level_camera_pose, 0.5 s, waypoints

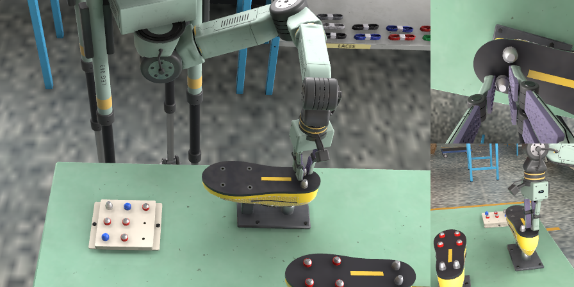R 255 1303 1058, 0 100 0, -97 0 -24, 16. Base. Camera 1460, 3 76 65, 100 -4 0
R564826514500600500403500476016 B500500500

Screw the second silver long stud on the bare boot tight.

R564826514500600500431500572008
